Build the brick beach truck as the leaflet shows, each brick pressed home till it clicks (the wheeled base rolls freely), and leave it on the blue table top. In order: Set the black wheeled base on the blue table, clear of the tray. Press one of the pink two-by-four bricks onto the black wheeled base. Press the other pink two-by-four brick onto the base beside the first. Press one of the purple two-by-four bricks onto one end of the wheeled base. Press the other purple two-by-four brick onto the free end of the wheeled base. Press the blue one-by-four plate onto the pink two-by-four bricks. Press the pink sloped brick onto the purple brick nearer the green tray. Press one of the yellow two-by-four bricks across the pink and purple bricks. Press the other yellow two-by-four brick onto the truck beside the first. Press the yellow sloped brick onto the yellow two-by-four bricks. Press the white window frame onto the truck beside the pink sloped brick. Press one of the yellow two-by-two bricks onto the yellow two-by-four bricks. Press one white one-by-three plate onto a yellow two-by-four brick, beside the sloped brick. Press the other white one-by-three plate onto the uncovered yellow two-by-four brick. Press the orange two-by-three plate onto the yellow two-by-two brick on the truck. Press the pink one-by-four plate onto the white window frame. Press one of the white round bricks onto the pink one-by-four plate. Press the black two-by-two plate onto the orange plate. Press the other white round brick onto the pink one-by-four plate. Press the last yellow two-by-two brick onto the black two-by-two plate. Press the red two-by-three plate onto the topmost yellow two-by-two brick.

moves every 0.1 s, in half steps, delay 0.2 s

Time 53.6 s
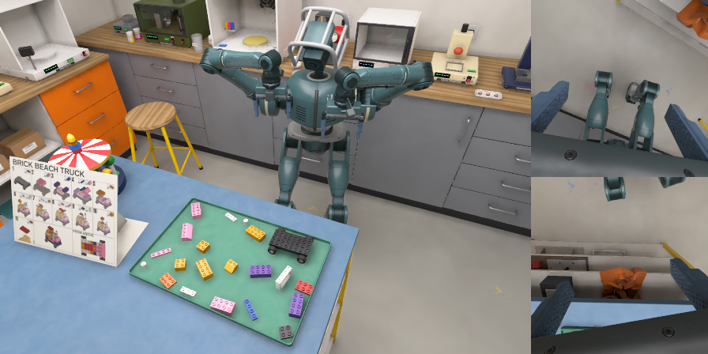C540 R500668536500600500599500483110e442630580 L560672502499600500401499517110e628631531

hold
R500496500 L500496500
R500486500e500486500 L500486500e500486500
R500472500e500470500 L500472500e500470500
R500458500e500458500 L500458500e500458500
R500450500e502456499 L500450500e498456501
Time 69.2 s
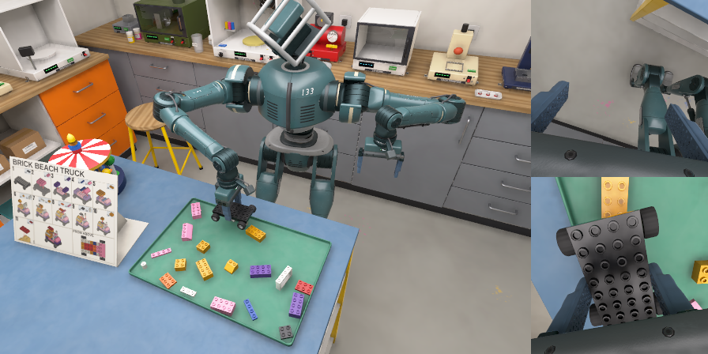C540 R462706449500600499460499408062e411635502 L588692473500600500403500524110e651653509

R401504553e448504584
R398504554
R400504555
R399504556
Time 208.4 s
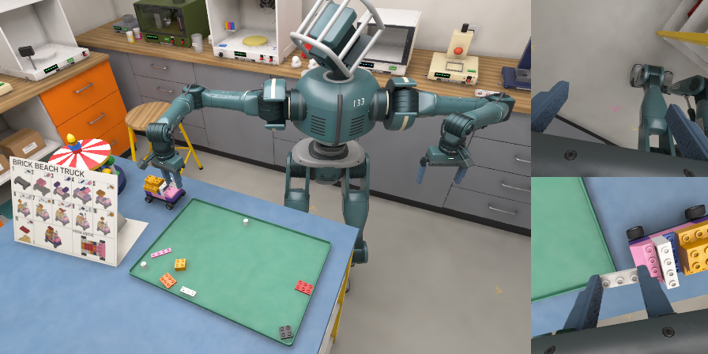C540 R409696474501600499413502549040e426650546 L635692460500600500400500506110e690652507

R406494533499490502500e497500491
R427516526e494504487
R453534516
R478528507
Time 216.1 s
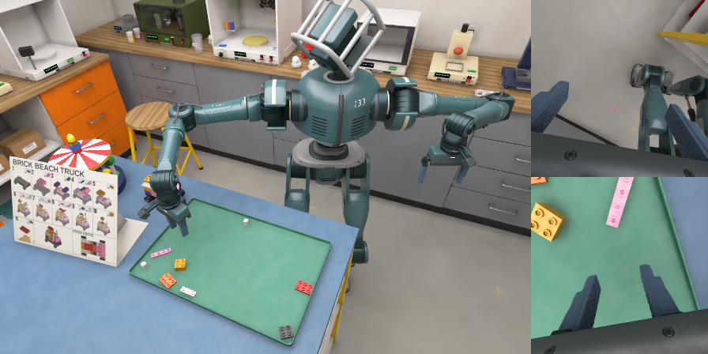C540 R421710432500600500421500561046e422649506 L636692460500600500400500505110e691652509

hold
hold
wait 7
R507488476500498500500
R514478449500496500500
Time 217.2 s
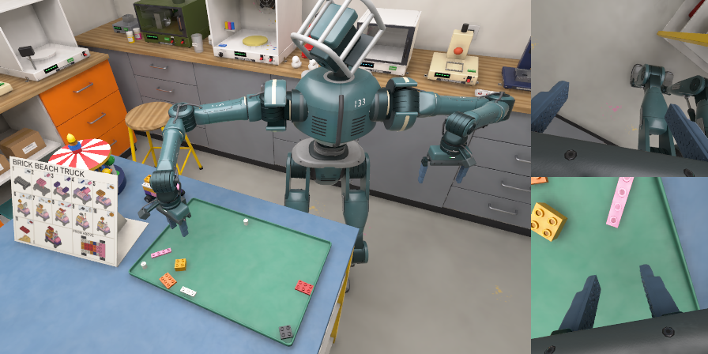C540 R421710432500600500421500561046e422649506 L636692460500600500400500505110e691652509

R524482419500492500500
R528496403500486500500
R531506395500482500500
R530508394499482502500
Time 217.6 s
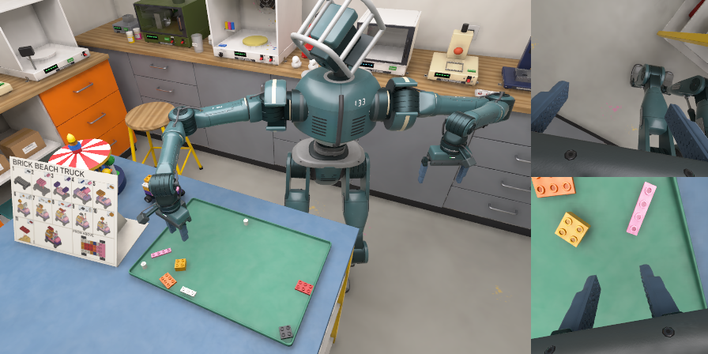C540 R424707423500600500419500558046e424649497 L636692461500600500400500505110e691652509

R530508394499484502500
R530510397499484502500
R527520409499486502500
R520528426499490502500
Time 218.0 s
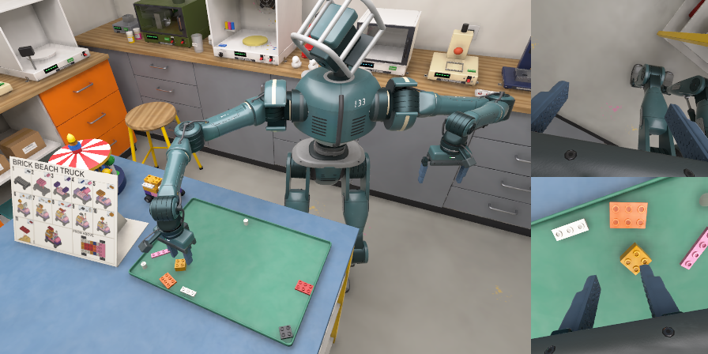C540 R430708400500600500412500548046e435650474 L636692461500600500400500505110e691652509

R510522458
R503508485
hold
R497500501500500500500
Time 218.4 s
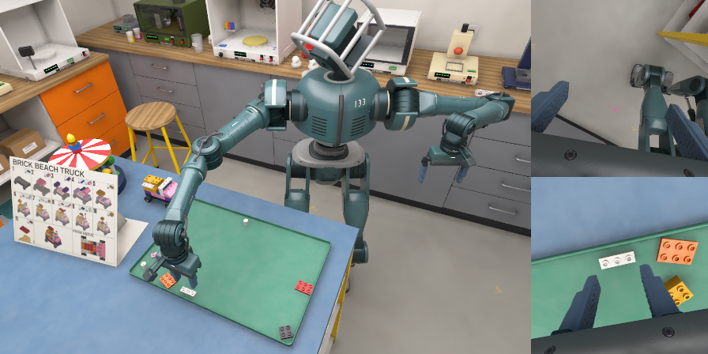C540 R435712385500600500409500541046e450653458 L636692460500600500400500505110e691652509

hold
hold
R502516501
R503532502500498500500
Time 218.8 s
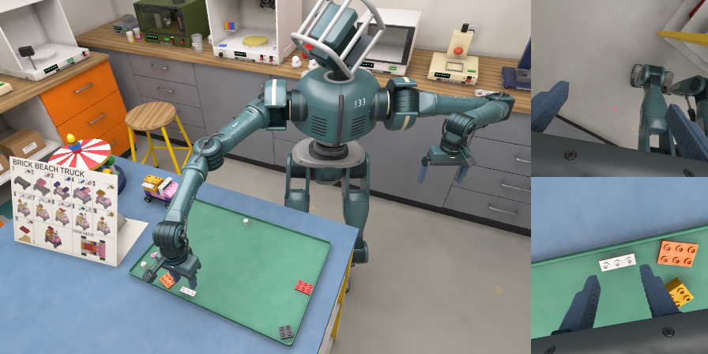C540 R434712385500600500409500541046e451653457 L636692460500600500400500505110e691652509

R503540502
R502536501
R500526500
R498514499
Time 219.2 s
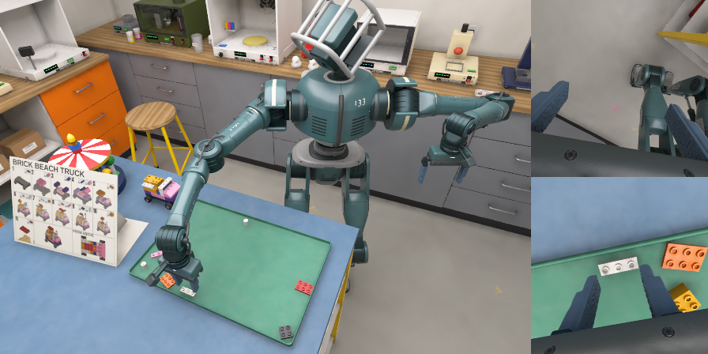C540 R435718385500600500409500540046e451655458 L636692460500600500400500505110e691652509

hold
hold
R502500501500500500483
hold
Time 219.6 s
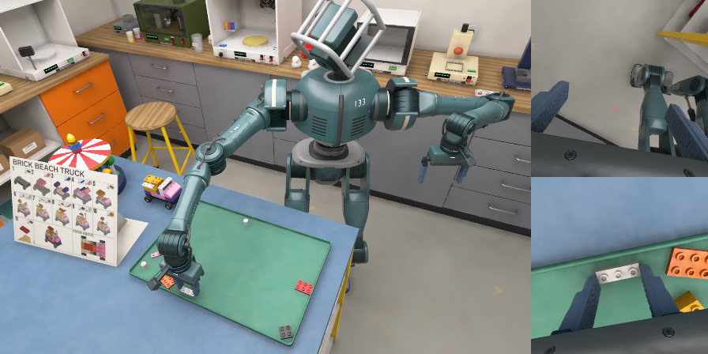C540 R435721385500600500409500541046e452657457 L636692461500600500400500505110e691652509

R500500500
hold
hold
hold
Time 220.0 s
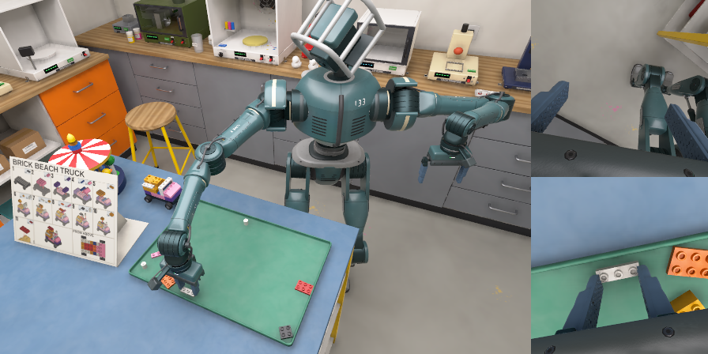C540 R435721385500600500409500541040e452657457 L636692461500600500400500505110e691652509

R500476514
R499452533
R496446563
R497460585e419474592
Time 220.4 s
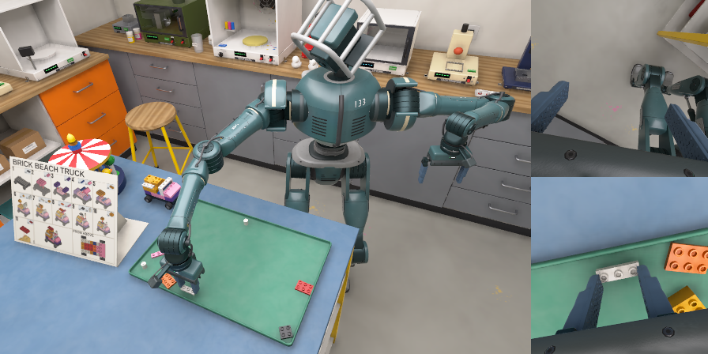C540 R435718387500600500409500540040e450656459 L636692460500600500400500505110e691652509

R495472601e423476605
R497478610501500496500
R496478614
R493478612
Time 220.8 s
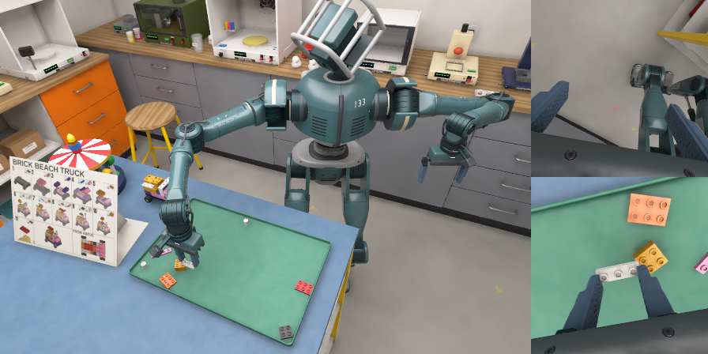C540 R434710405499600500409500540040e433650477 L636692461500600500400500505110e691652509

R489478611
R484478608
R475478609
R468478609500502500500
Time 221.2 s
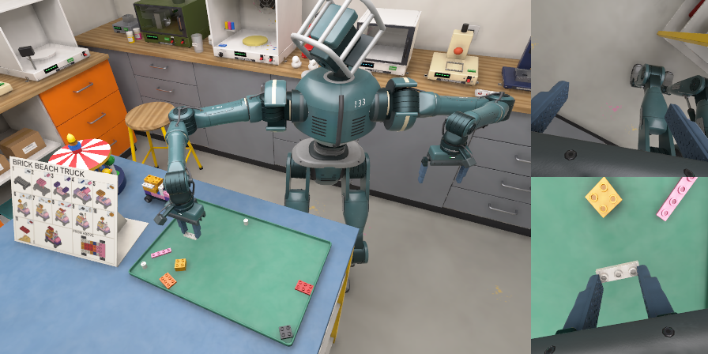C540 R432706428500600499409500540040e424649500 L636692460500600500400500505110e691652509

R460478604
R454478602
R446478599
R440478594e517502587
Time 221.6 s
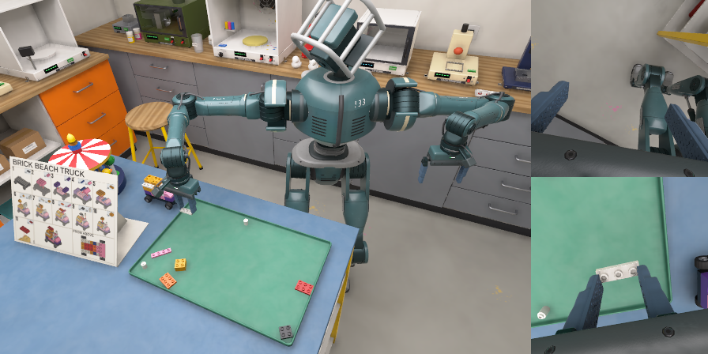C540 R425701451500600499409500541040e422648523 L636692461500600500400500505110e691652509

R434478588e520506577
R428480586e522504566
R426480582e523504555
R424480581
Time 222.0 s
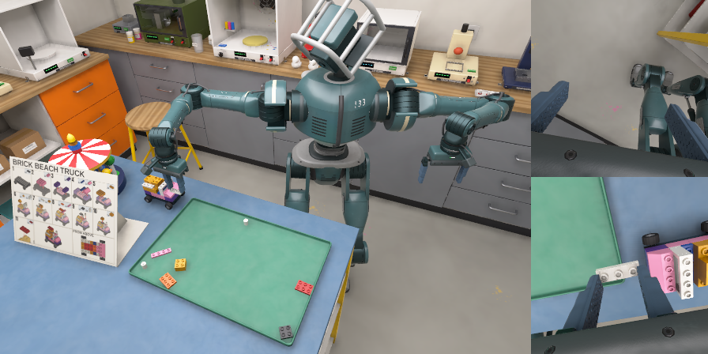C540 R410696473500600499409501541040e427648546 L636692460500600500400500505110e691652509

R421482582
R424488579
R437510566
R456532550e512508518
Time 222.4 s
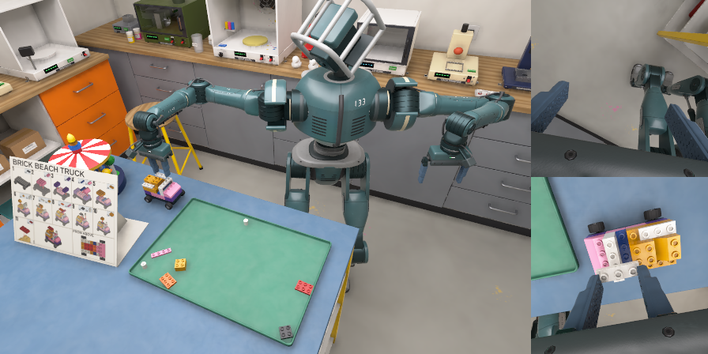C540 R396693488501600499409501541040e430648553 L636692461500600500400500505110e691652509

R477532526
R492516509
R498502499
hold
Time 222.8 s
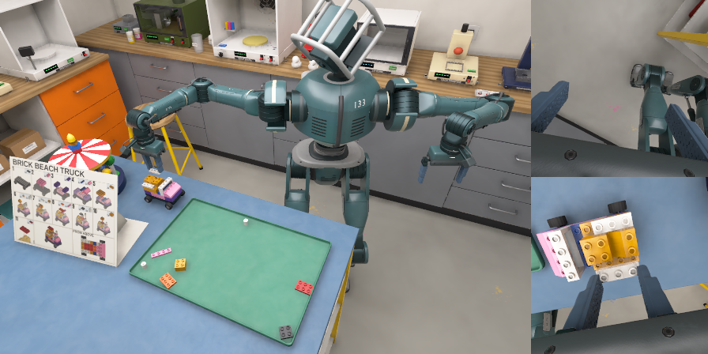C540 R388697496500600499409501541040e432649557 L636692461500600500400500505110e691653509

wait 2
R503508507497500501500
R504518512
R502522511497502501500
R500520507
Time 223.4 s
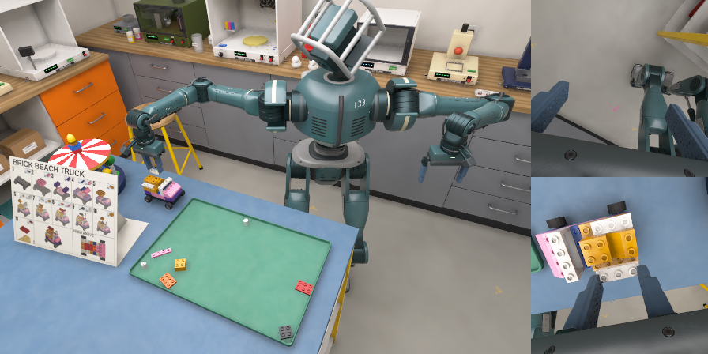C540 R389699497500600498409501541040e433649559 L636692460500600500400500505110e691653509

R501514503
hold
hold
hold
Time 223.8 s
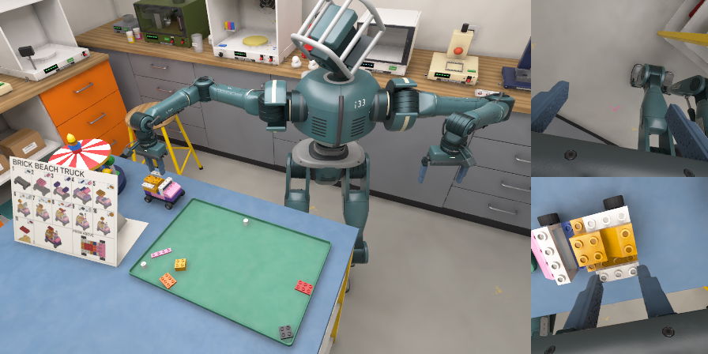C540 R389702498500600497409501542040e434649559 L636692460500600500400500505110e691653509

R496504495
R494510491501498498500
R494510491
R497506493
R499506497
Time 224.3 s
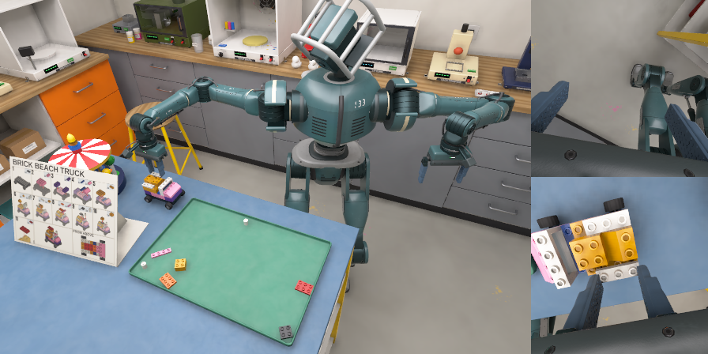C540 R388703497500600497409501542040e433649558 L636692461500600500400500505110e691653509

R500508500
R500510500
R500510500
R500512500
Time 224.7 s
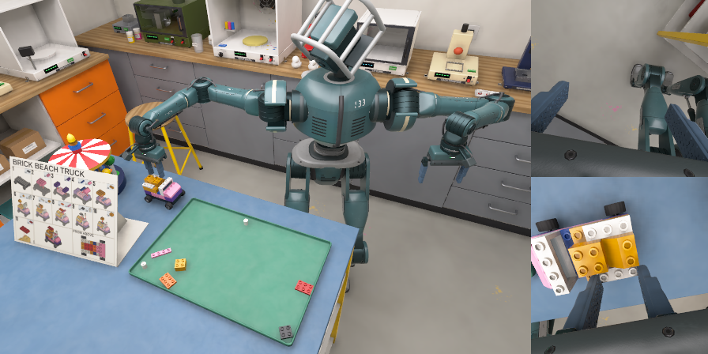C540 R388705496500600497409502541040e432649557 L636692461500600500400500505110e691653509

R500514500
R500516500
R500518500
R499522502
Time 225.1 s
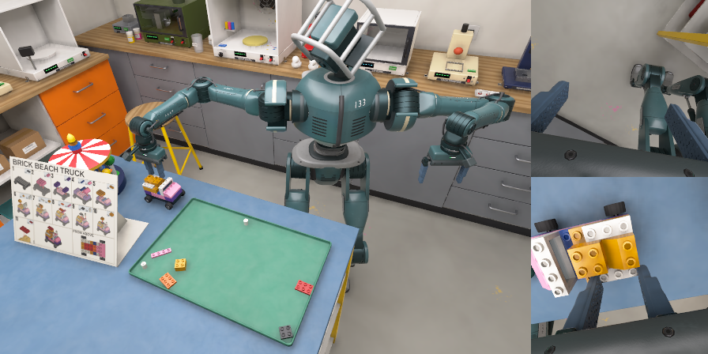C540 R388705496500600497409501541040e432649557 L636692461500600500400500505110e691653509

R499524502
hold
hold
hold
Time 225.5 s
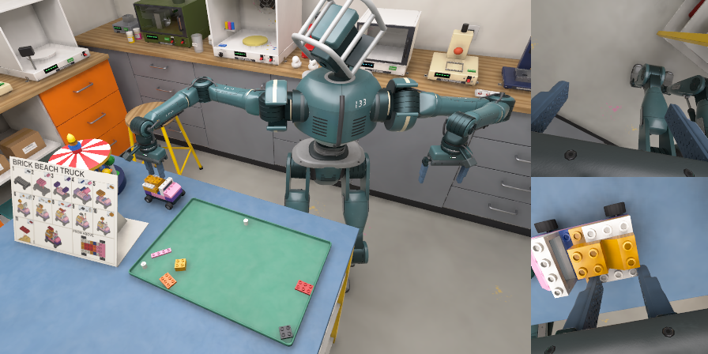C540 R388705496500600497409501541040e432649558 L637692461500600500400500505110e691653509

hold
R499516502e498508496
R499508502
R497504501
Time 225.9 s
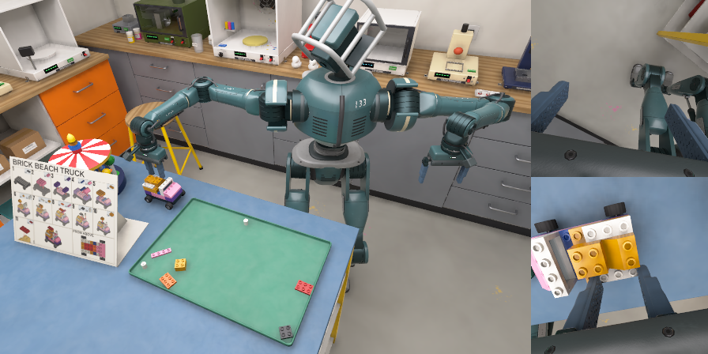C540 R388705496500600496409501541040e432649558 L637692461500600500400500505110e691653509

R500502500501500498510
R500502500
hold
hold
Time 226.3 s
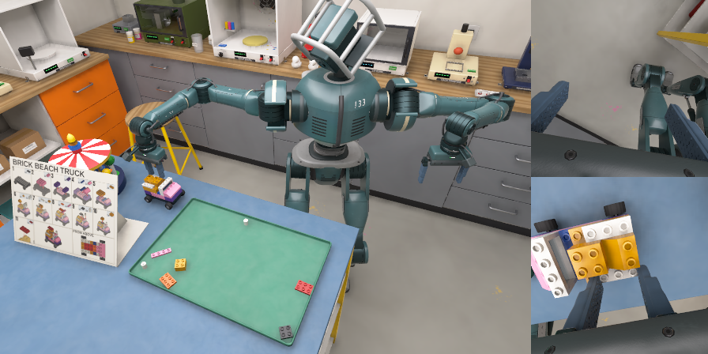C540 R388705496500600497409501541041e432650557 L636692461500600500400500505110e691653509

R500498500
R500480500
R502460497
R516448480
